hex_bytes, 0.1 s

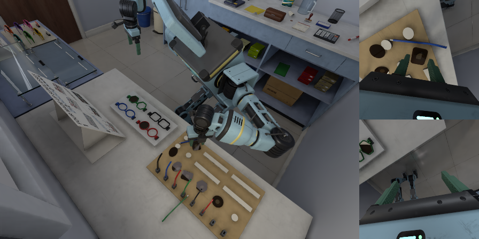R -228 589 960, 0 100 0, -52 0 86, 110. L 129 743 424, 1 100 0, 99 -1 17, 47. Base. Camera 793, 5 80 60, 100 -6 0

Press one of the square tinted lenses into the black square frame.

8008008008008008000007FE8018467FB8017F6934800800800
